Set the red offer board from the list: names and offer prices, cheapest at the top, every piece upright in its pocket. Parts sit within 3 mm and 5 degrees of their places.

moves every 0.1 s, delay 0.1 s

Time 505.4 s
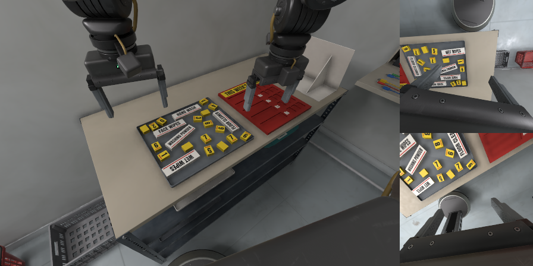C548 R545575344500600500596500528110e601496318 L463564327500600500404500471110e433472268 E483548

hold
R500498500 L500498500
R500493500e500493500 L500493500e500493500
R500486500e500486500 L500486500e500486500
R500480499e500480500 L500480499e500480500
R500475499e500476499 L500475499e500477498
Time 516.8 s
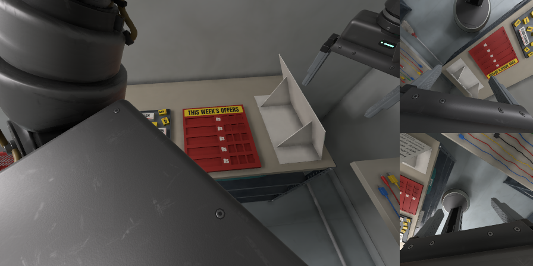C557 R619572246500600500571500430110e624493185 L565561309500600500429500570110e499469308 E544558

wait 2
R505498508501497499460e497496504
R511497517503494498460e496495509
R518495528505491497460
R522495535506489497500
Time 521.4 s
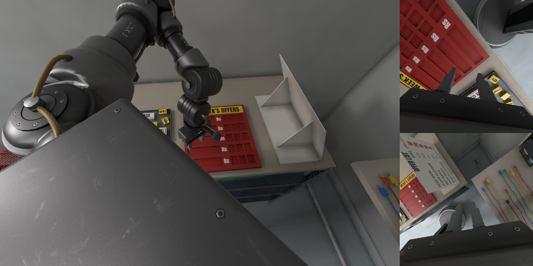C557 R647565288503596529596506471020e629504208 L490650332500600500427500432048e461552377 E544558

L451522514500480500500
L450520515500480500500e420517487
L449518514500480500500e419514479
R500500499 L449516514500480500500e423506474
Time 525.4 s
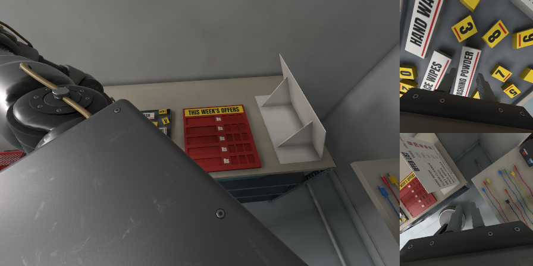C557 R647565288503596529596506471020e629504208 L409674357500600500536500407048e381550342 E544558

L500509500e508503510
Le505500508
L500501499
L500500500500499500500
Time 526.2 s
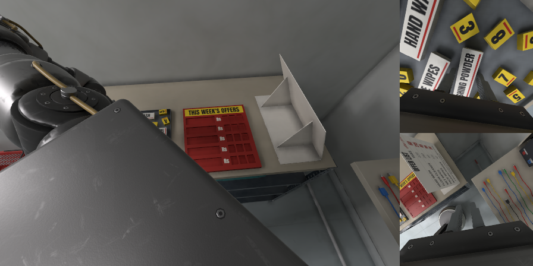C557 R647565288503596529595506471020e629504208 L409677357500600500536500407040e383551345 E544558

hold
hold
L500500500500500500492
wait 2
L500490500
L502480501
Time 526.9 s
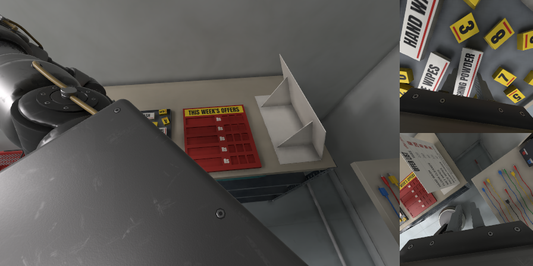C557 R647565288503596529596506471020e629504208 L409676357500600500536500407039e383550344 E544558

L511472503500501500500
L524472506500503500500
L540478510500504500500
L549487513499504501500
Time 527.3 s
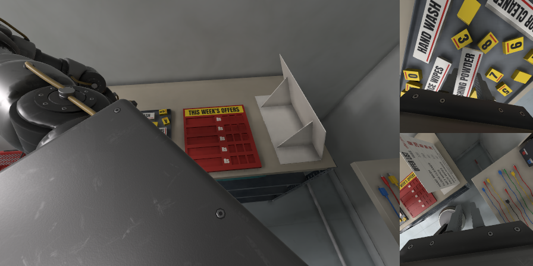C557 R647565288503596529596506471020e629504208 L420665360501600501533500406039e381548343 E544558

L555494515499505501500
L556497515500505500500
L556499514500505500500
L555499514500505500500
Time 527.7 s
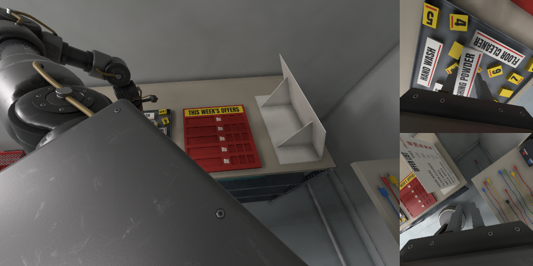C557 R647565288503596529596506471020e629504208 L439664364500600500527500404039e393555354 E544558

L556499514500505500500
L556500514500504500500e544513529
L555500514501504500500e547510527
L555500515501505500500
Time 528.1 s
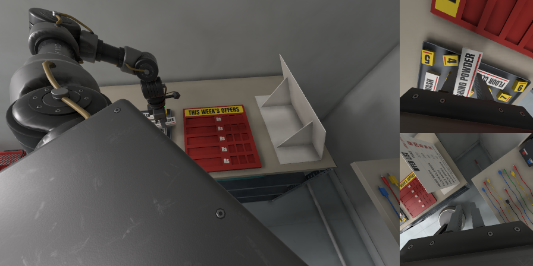C557 R647565288503596529595506471020e629504208 L461664370500600500521500402039e411560366 E544558

L556499514500505500500
L555499514500505500500
L555500514500504500500
L554501514500504500500
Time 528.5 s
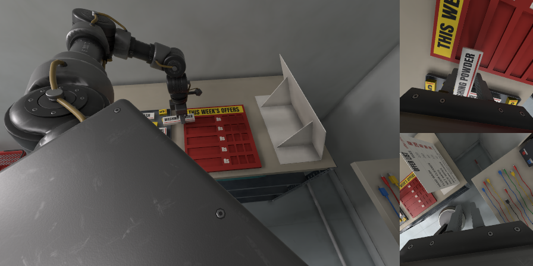C557 R647565288503596529595506471020e629504208 L484664376500600500514500401039e431564373 E544558

L550503513500504500500
L544505511501504499500
L532508508501503499500
L522510505501502500500
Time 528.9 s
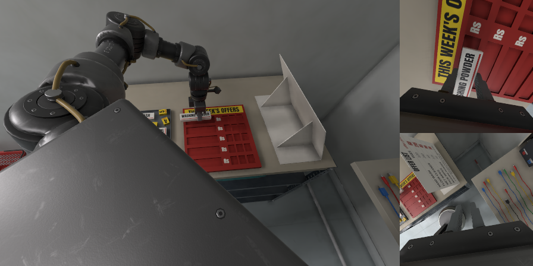C557 R647565288503596529595506471020e628504208 L501666380501600500509500400039e448567375 E544558

L511510503500501500500
L504508501500501500500
L500505500
hold
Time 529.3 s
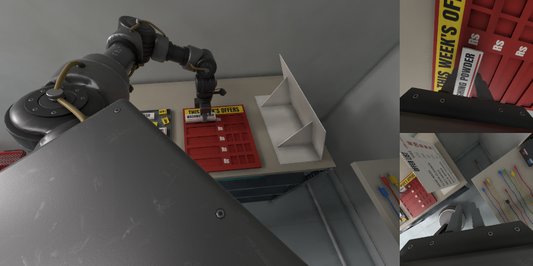C557 R647565288503596529596506471020e629504208 L504670381501600500508500400039e452569375 E544558

hold
L500499500
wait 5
L500502500
L500505500
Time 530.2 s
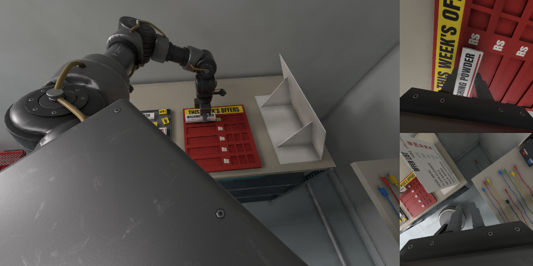C557 R647565288503596529595506471020e629504208 L504670381501600500508500400039e452569375 E544558

L499508500
L500509500
L500508500
L500506500e502500500
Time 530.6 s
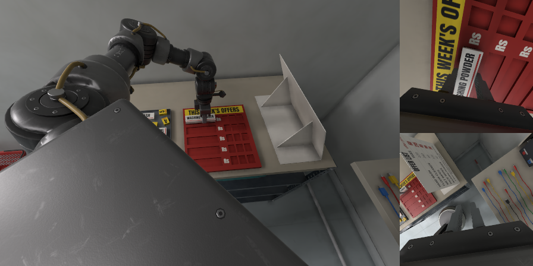C557 R647565288503596529596506471020e629504208 L504673381501600500508500400039e453571375 E544558

L500505500
L500504500
L500503500
hold
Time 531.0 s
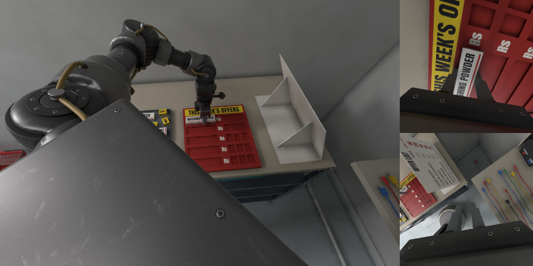C557 R647565288503596529595506471020e629504208 L504675381501600500508500400039e453572375 E544558

hold
L500500500500500500510
L500500500500500500508
hold
hold
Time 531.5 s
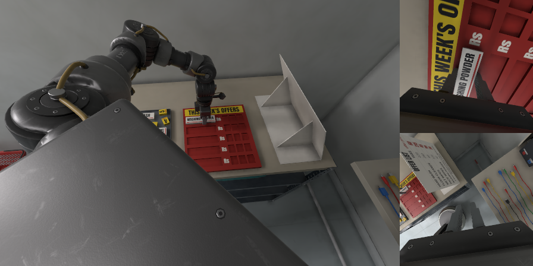C557 R647565288503596529596506471020e629504208 L504675381500600500508500400048e454572375 E544558

L499498500
L499490500
L496480500
L484476500
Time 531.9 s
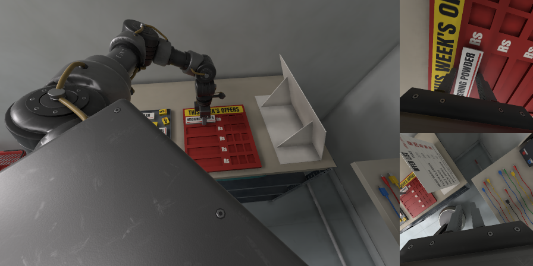C557 R647565288503596529595506471020e629504208 L504673381501600500508500400047e452570375 E544558

L468477500500499500500
L454484500
L446489501500499500500
L441495501500499500500
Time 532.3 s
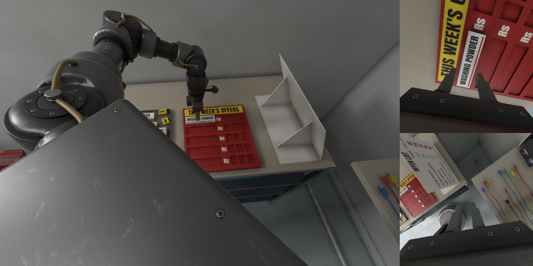C557 R647565288503596529596506471020e629504208 L490665382501600501509501400047e435564374 E544558

L441498500
L441500500499499500500
L441500501499498500500
L441500501
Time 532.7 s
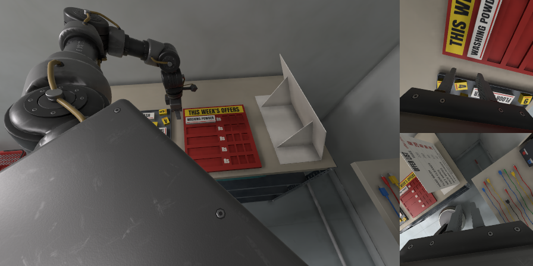C557 R647565288503596529596506471020e629504208 L467664382501600500510500401047e415561368 E544558

L441500501500499500500
L441500500500499500500
L440500500
L441499501500499500500
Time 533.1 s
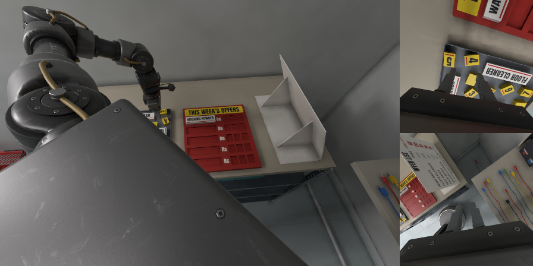C557 R647565288503596529596506471020e629504208 L441664383501600500512500401047e399556358 E544558

L441499501
L442500501500499500500
L441500501500498501500
L441500501
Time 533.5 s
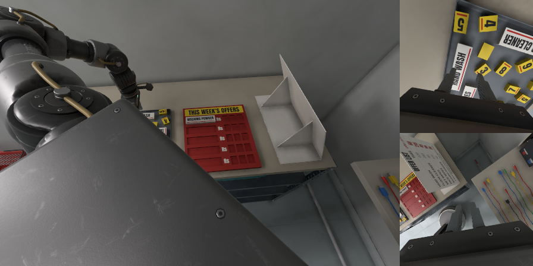C557 R647565288503596529596506471020e629504208 L417664383500600500514500401047e388552350 E544558

Re500500499 L441500501e482492480
L441500501501499500500
L441500501
L441501500500499500500
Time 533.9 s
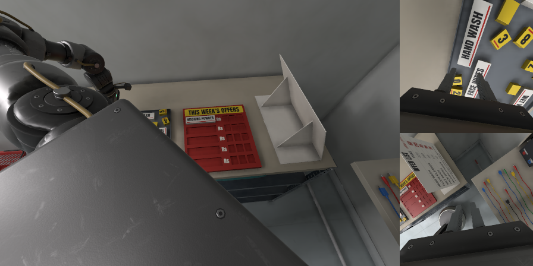C557 R647565288503596529596506471020e629504208 L393664384500600500515500401047e382549343 E544558

L442502500500499500500
L447505501500498500500
L455508501
L467512501
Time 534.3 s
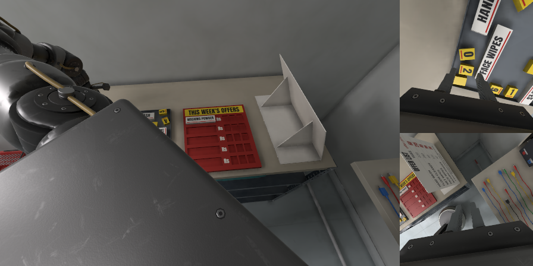C557 R647565288503596529596506471020e629503208 L372666384501600500517500401047e382549343 E544558

L478514500
L489512500
L496509500
hold
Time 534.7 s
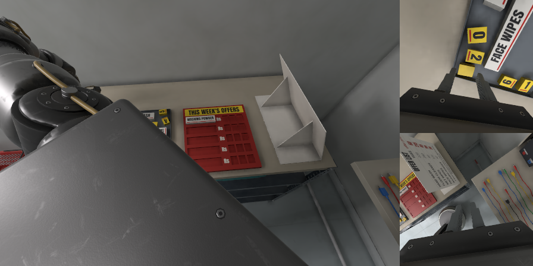C557 R647565288503596529596506471020e629503208 L366670385501600500517500401047e384552346 E544558

hold
L500500499
hold
hold
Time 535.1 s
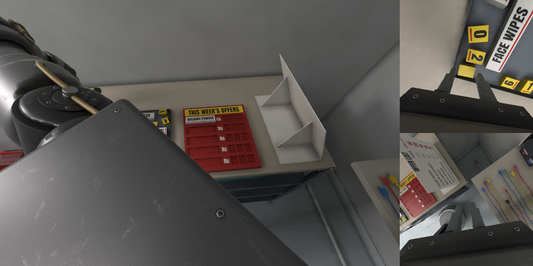C557 R647565288503596529595506471020e629503208 L366671385501600500517500401047e385552346 E544558

L500505500
L500509500
L501511500
L500509500
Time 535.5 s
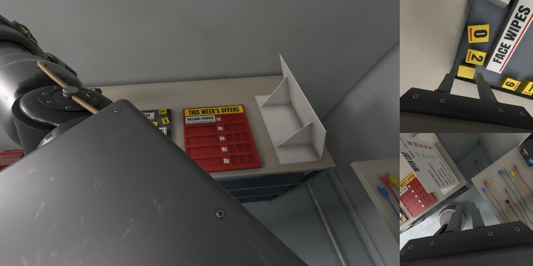C557 R647565288503596529596506471020e629503208 L366674385501600500517500401047e386554348 E544558

L500505498
L501502497
L501500494
L501500493
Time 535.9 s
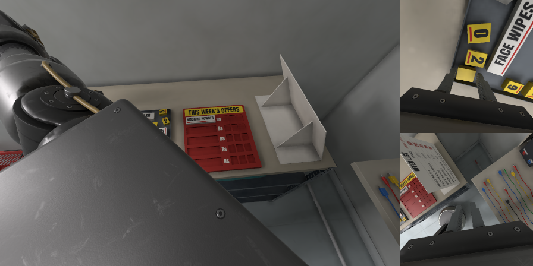C557 R647565288503596529596506471020e629503208 L366676384501600500517500401047e387555348 E544558

L501501495
L501503498
L500503500
L500503500
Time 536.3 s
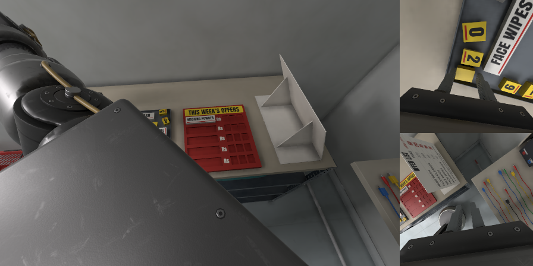C557 R647565288503596529596506471020e629503208 L367676382501600500517500401047e387555349 E544558

hold
hold
hold
L500499500500500500485
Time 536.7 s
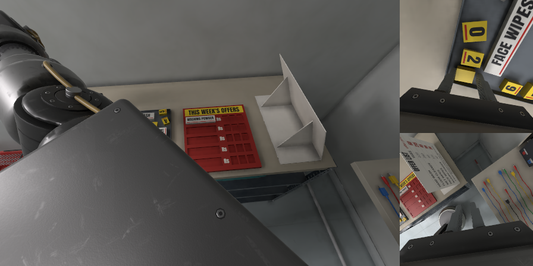C557 R647565288503596529596506471020e629503208 L367677382500600500517500401047e387555349 E544558

hold
L500500500
hold
hold
L500500500500500500492
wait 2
L500490500
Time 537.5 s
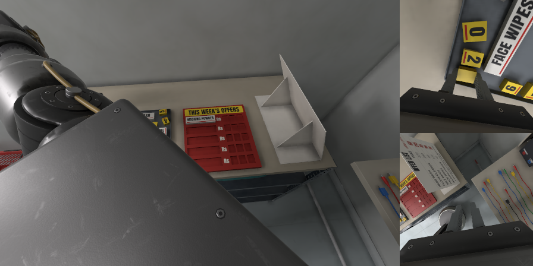C557 R647565288503596529596506471020e629503208 L367677382500600500517500401039e387555349 E544558

L502480499
L512473499
L526473500
L541478501
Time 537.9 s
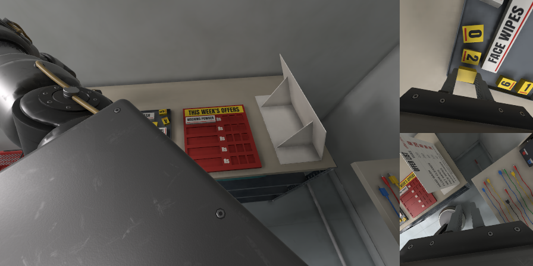C557 R647565288503596529596506471020e629503208 L370669382500600501517500401039e382549343 E544558

L551486501500501500500
L557493502
L558497502499501500500
L558499501499501500500
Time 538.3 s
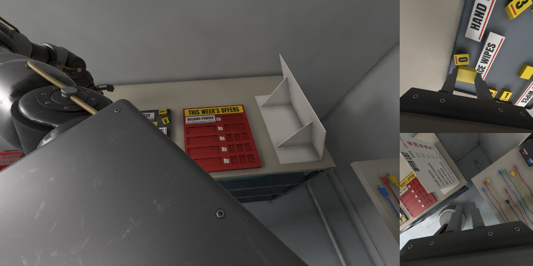C557 R647565288503596529595506471020e629503208 L392664382500600500516500401039e381547343 E544558

L557500500
L558500501500501500500
L558500501
L558500501500501500500
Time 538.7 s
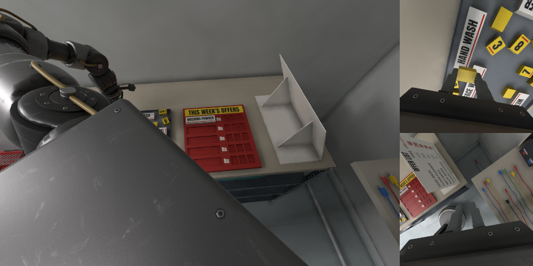C557 R647565288503596529595506471020e629503208 L412664383500600500515500401039e387551349 E544558

L558500501500501499500
L557500501500501499500
L557500501500501500500
L558500501500501500500
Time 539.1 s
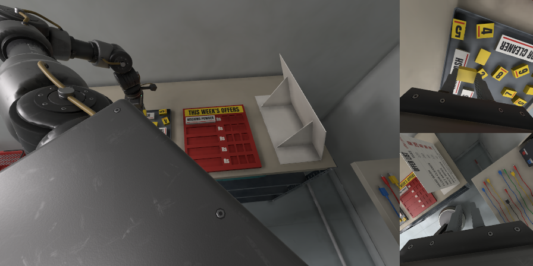C557 R647565288503596529596506471020e629503208 L438664383501600500514500401039e397556357 E544558

L557500501500501500500
L557500501500501500500
L558499501500501500500
L558499501500501500500e545511521
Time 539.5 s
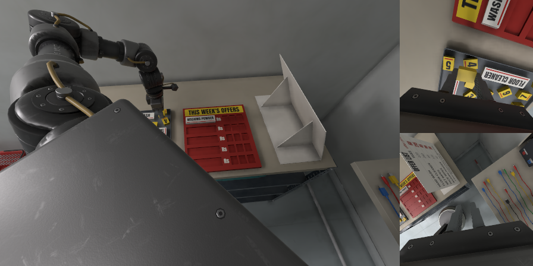C557 R647565288503596529595506471020e629503208 L461664383501600500512500401039e412562366 E544558

L558500500e549509520
L557500501500501500500
L557500501500501500500
L557500501500501500500e552505512
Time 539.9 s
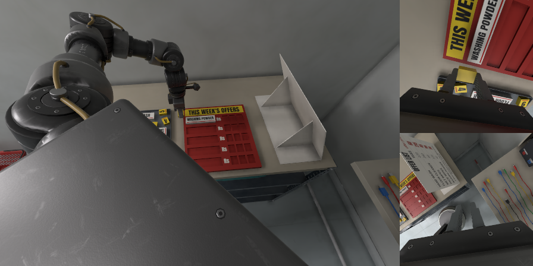C557 R647565288503596529595506471020e629503208 L481664383501600500511500401039e431566373 E544558

L557499501
L557499501500501500500
L557500500
L558501500501501500500
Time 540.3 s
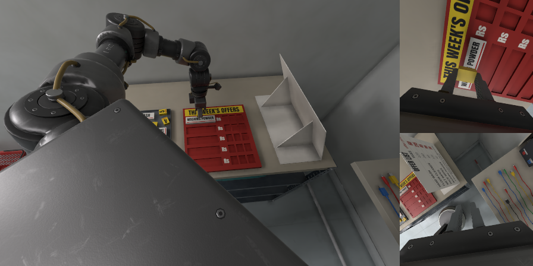C557 R647565288503596529595506471020e629503208 L507664383500600500510500400039e453568375 E544558

L557502500501501500500
L551505501
L543508501500501499500
L529513500
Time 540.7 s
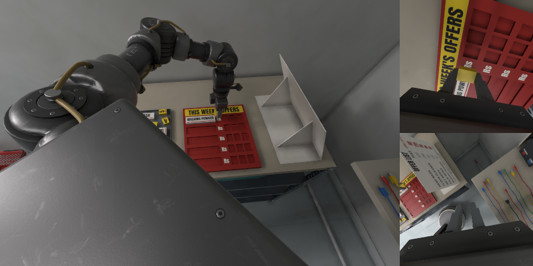C557 R647565288503596529595506471020e628503208 L526665383500600500509500400039e474571373 E544558

L517517500
L506515500
L502510500
L500505500
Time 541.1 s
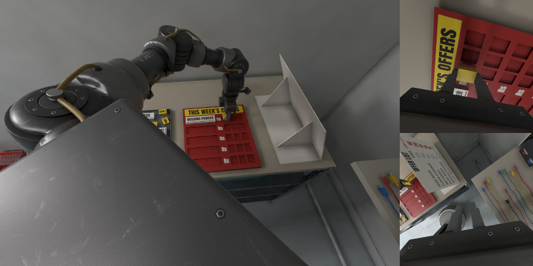C557 R647565288503596529596506471020e629503208 L532671383501600500508500400039e479574370 E544558

hold
hold
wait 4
L500501500
L500504500
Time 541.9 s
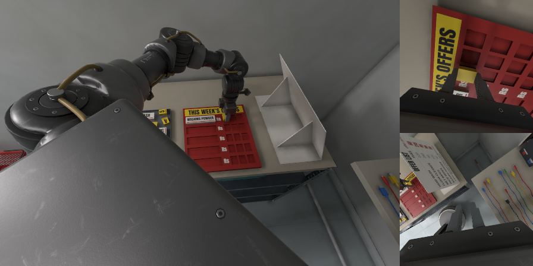C557 R647565288503596529595506471020e629503208 L532672383501600500508500400039e479574370 E544558

L500505500
L500505500
L499505500
L499506499
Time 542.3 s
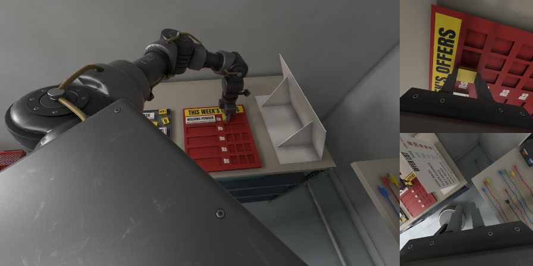C557 R647565288503596529595506471020e629503208 L532674383501600500508500400039e480575370 E544558

hold
hold
hold
hold
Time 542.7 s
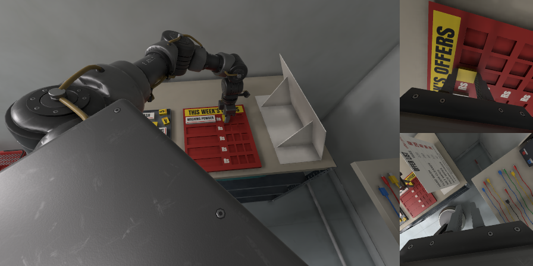C557 R647565288503596529595506471020e629503208 L532675383501600500508500400039e480576370 E544558

hold
L500500500500500500510
L500500500500500500509
hold
hold
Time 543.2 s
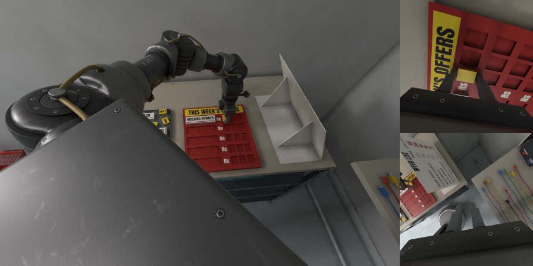C557 R647565288503596529595506471020e629503208 L532675383501600500508500400049e480576370 E544558

L499495500
L499486500500499500500
L492478500500496500500
L479476497500492500500
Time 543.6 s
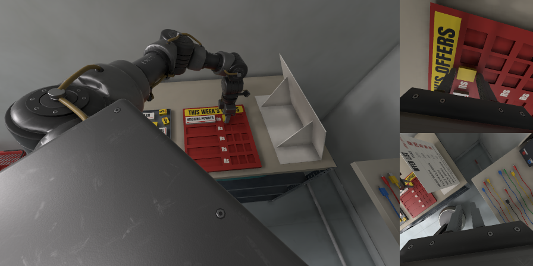C557 R647565288503596529595506471020e629503208 L532672383501600500509500400048e478574371 E544558

L464479495500489500500
L454486493500487500500
L447492493499486500500
L445497493499486500500
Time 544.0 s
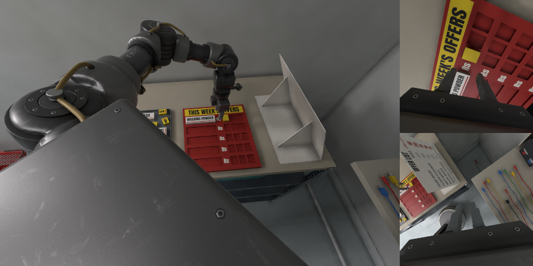C557 R647565288503596529596506471020e629503208 L517664381501600501525501403048e459570375 E544558

L446498493499486501500
L445500492500486501500
L446500492500486500500e449492494
L445500492500486500500
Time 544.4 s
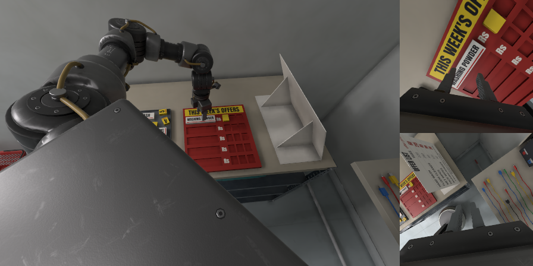C557 R647565288503596529595506471020e629503208 L495664379500600501543500410048e438568374 E544558

L445500493499486500500
L446500492499486500500
L445500492499486500500
L445500492500486500500
